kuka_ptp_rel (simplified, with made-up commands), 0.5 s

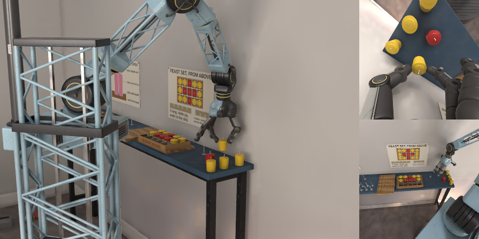R joints 94 42 51 119 -46 37 -100, 429 -446 98, 12 1 -99, 5 100 2, 33, tips 0 -30 176, 30 106 171, 0 27 178, -30 106 171. Torso joints 494. Camera -1497 -778 609, 94 26 -22, 26 -97 0

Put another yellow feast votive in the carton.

PTP_REL {A1 -7.92, A2 -6.24, A3 1.17, A4 5.66, A5 3.12, A6 -2.67, A7 12.90}
GRIP(18.5)
SET_index({index_x 0.0, index_y -4.8, index_z 2.8})
SET_middle({middle_x 0.0, middle_y -1.1, middle_z -1.1})
SET_ring({ring_x 0.0, ring_y -4.8, ring_z 2.8})
